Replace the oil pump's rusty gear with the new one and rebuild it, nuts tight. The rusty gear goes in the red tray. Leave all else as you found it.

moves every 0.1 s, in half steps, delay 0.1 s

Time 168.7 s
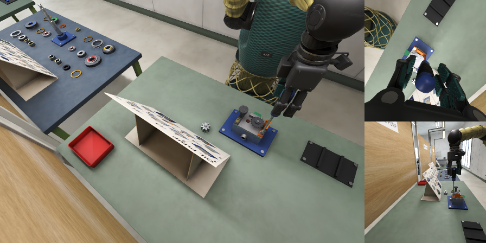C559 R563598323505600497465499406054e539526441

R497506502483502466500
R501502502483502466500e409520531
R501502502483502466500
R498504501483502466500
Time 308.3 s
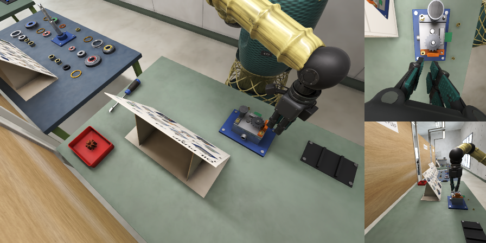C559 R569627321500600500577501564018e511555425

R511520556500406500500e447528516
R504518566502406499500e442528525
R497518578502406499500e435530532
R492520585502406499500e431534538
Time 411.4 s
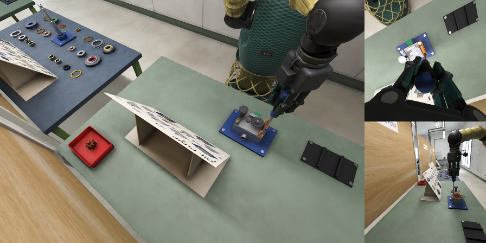C559 R562600323501600499508499400030e541527440

R500502500501532502500
R501502502501516502500
hold
R500502500501510502500
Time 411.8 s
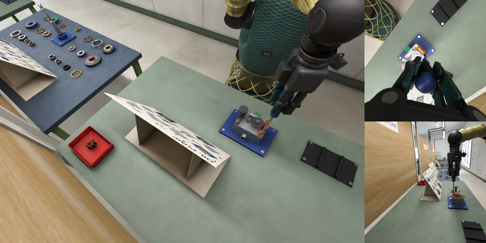C559 R562600323500600499482499402030e545526441

R500502500501496502500
R501502502501484502500
R501502502501482502500
R500500500
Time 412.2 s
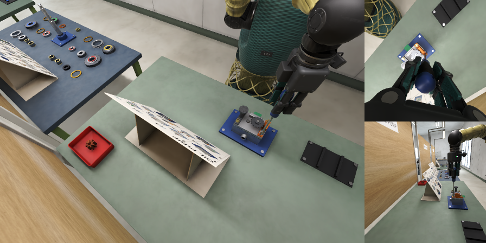C559 R562600323500600499489499401030e545526441

R500486500503496500500
R501470502503492500500
R504458505500462500500e478504504
R506458508500430500500e458510503
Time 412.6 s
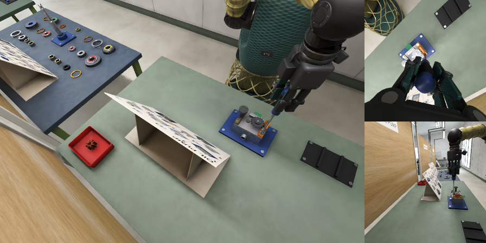C559 R562596323500600500496500400030e544526441

R506472508500412500500e450514499
R509482509500406500500e449518497
R509488509500404500500e448522496
R507494510502402499500e449524495
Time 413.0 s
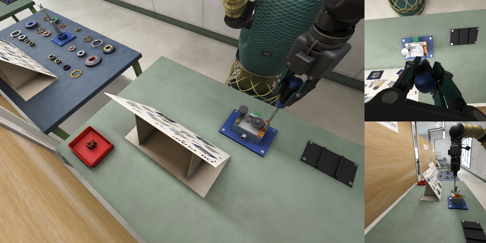C559 R564590325499600500559500419030e535529441

R507498510502402499500e451526491
R509498509502404499500e453528492
R510498510499404498500e456528490
R507498510500404500500e459530490
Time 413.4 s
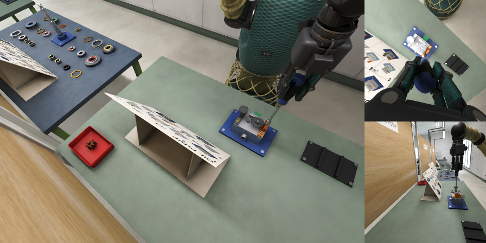C559 R565590327500600500598500480030e524534439

R507498510500402500500e461532486
R509498509502402499500e462530485
R510498510502404499500e465530486
R510498510500404500500e468532486
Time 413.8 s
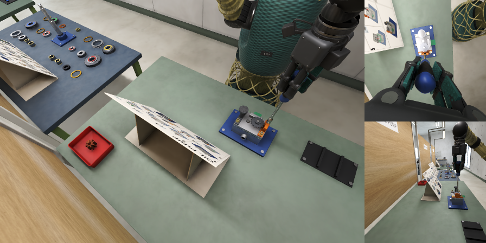C559 R567590329500600500586500551030e515541437

R509500509500402500500e469534485
R507498510500402500500e471534484
R507498510502404499500e474532484
R510498510502404499500e477532485
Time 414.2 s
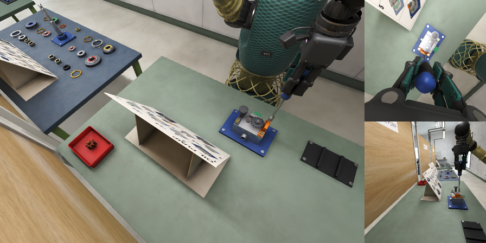C559 R568589331500600500530500596030e508548434

R509502509500402500500e477534482
R509504509500402500500e478534484
R507506510500404500500e478536484
R507512510500408500500e478536484
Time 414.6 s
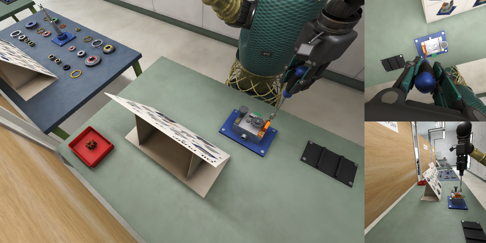C559 R570590333500600500458500591030e504555430

R507522507500422500500e479534485
R506528505502444499500e483530487
R502520503502470499500e490518493
R501506502e496506498
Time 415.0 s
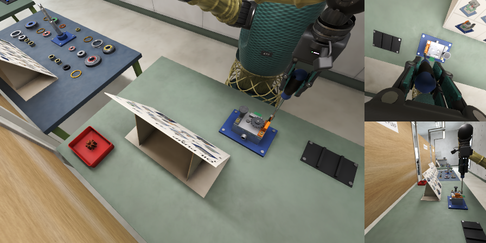C559 R571595334500600500419500558030e499562427

hold
hold
R500506500
R498512501498500501500
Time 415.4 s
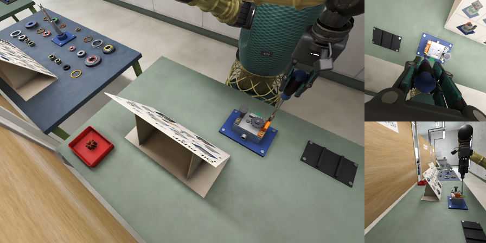C559 R571595334500600500418500557030e499563427

R498512501
R500508500
hold
R500502500
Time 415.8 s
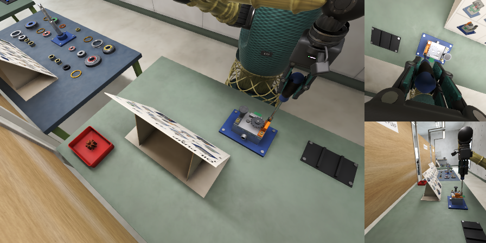C559 R571598334500600500418500557030e498564427

hold
hold
R503506500
R503510500
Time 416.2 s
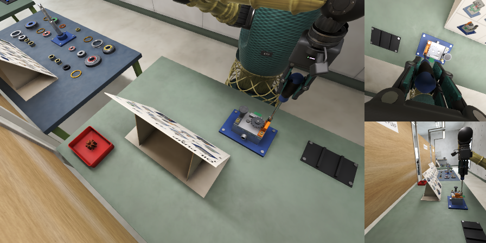C559 R571598335500600500418500557030e498564427

R500508500
hold
hold
hold
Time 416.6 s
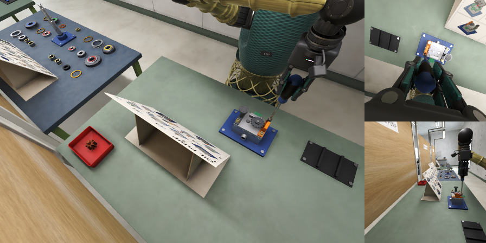C559 R571599335500600500418500557030e497564427

R502498499501544502500e507486507
R500500500500588500500
R501500502498602501500e517462520
R503500500498604501500
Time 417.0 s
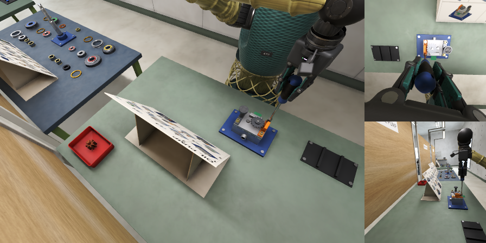C559 R571599335500600500448500586030e499561429

R502500499501604502500e524458520
R502500499498604501500
R500500500498604501500e526458523
R500500500498604501500
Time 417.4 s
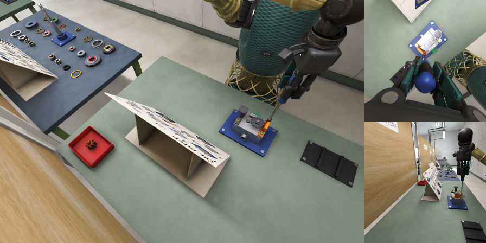C559 R571599335500600500524500597030e503552433

R500500500498604501500e532458521
R502500499500604503500
R500500500500606503500e540458521
R500500500500606503500
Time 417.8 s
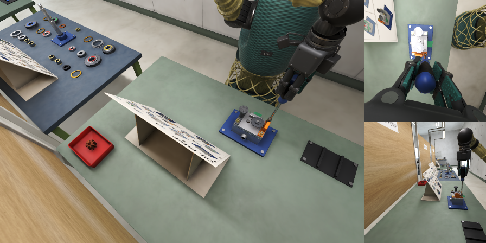C559 R571599334500600500586500552030e510543438

R501500502498604504500
R501500502498604504500e551458523
R500500500500604503500
R499502498501604502500
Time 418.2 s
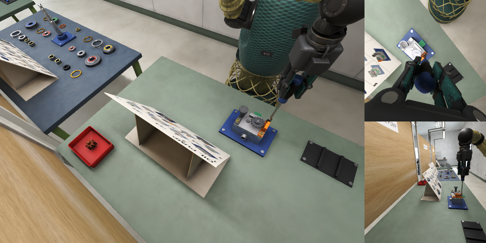C559 R571599335500600499597500475030e519534443

R500502500500604503500e566460516
R503502500501604504500
R500502500500604503500
R500502500500604503500e575468515
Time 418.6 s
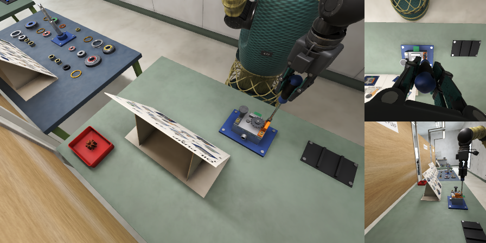C559 R571599335500600499551499414030e532526448

R500502500500604503500
R500502500500604503500
R500502500501604504500e587480508
R500502500501604504500
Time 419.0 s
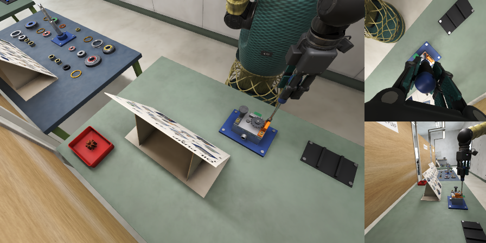C559 R571599335500600499474499403030e549519451

R500502500501604502500
R500502500500604503500e594492501
R501504502501606504500
R500504500501598504500
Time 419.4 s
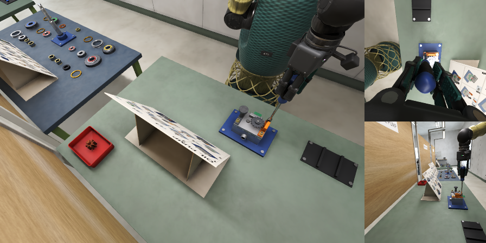C559 R571599334501600499413500450030e567517453

R500502500501560504500
R501502502501520504500
R498502501
hold
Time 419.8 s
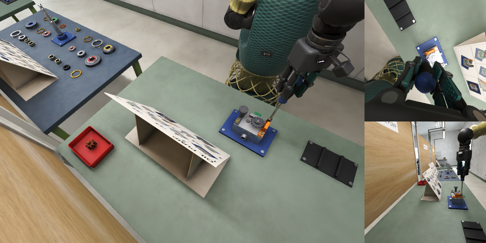C559 R571599335500600499401500485030e580517453

R500504500501500502512
hold
hold
hold
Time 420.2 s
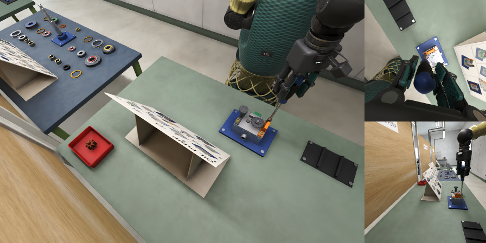C559 R571600335500600499401500486042e580517453

R502498499501492502500
R500498500500456500500e456496500
R500500500502416499500
R498500501502398499500e408500500
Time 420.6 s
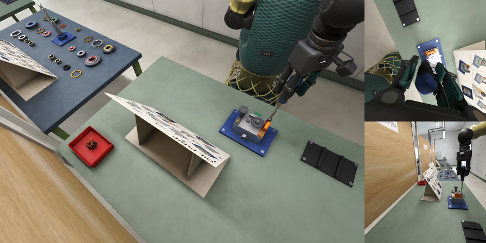C559 R571599334500600500407499464042e576517452

R500500500500396500500
R502500499500396500500e410510496
R500498500500396500500
R500498500502396499500
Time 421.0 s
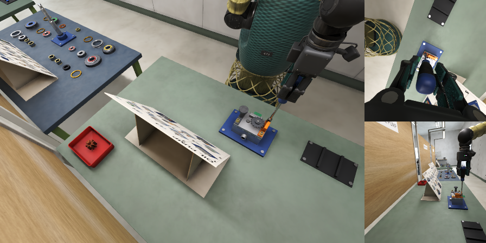C559 R571599335499600500460499408042e557518452

R501500502502394499500e415526488
R502500499502396499500
R499500498502396499500e422532485
R501500502500396500500
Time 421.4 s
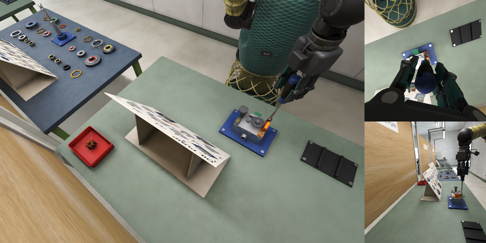C559 R571599334499600500537500407042e540523449

R501500502500396500500e431536483
R500498500502396499500
R499500498502396499500e439542477
R502500499500396500500
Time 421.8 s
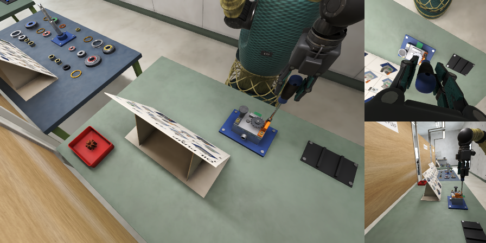C559 R571599334499600500592500461042e525530445

R501500502500396500500e448542479
R503500500502394499500
R500502500502394499500e455544476
R500500500500396500500
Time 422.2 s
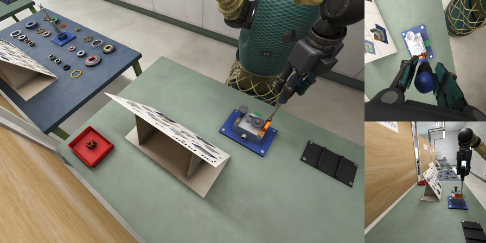C559 R571599335500600500592500539042e514539440

R500500500500396500500e464544477
R503500500501396502500
R502500499501396502500e470546475
R500498500500396500500
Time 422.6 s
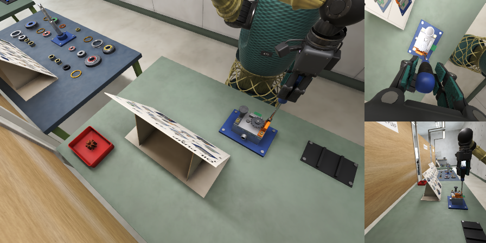C559 R571599334499600500537501593042e506548435

R500500500502396499500e474544477
R500502500500394500500
R502502499500394500500e479542478
R501498502501396502500
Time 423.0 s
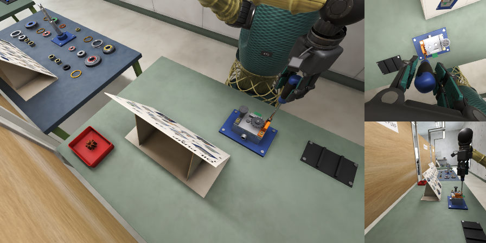C559 R571599334500600499460501592042e500558431

R500500500501404502500e485538479
R502500499500440500500
R500502500500478500500
hold
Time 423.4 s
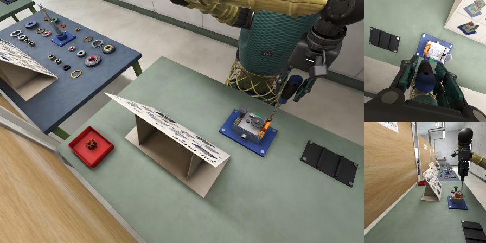C559 R571600334500600500417500556042e497565426

hold
R502498499500500500460
R502500499500500500460
R501500502500500500460
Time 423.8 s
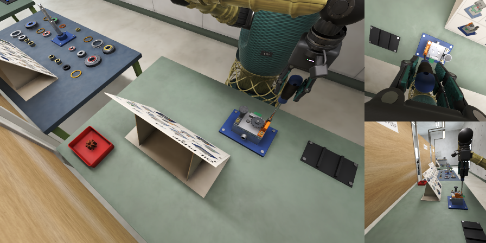C559 R571599334500600499417500555036e497565426

R501500502500500500469
R500500500502508499500
R500500500502544499500
R500500500500584500500e513470515
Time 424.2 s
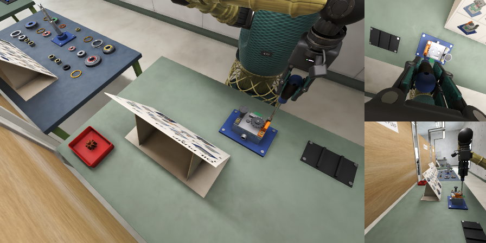C559 R571599334500600500421500561030e497565427

R501500502500602500500
R502500499500604500500e520460520
R502500499501604502500
R500500500501606502500e524460520
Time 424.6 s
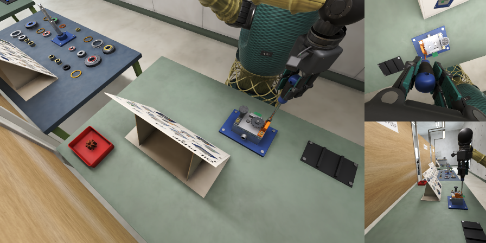C559 R571599334500600500483500599030e500557431

R501500502498606501500
R501500502498604501500e528460522
R500500500501604502500
R502500499501604502500e537458520
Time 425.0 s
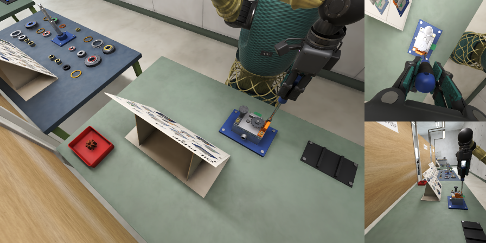C559 R571599335500600499559500581030e506548436

R500502500500606500500
R501502502498606501500e541456522
R500502500501604502500
R502502499501604502500e551458520
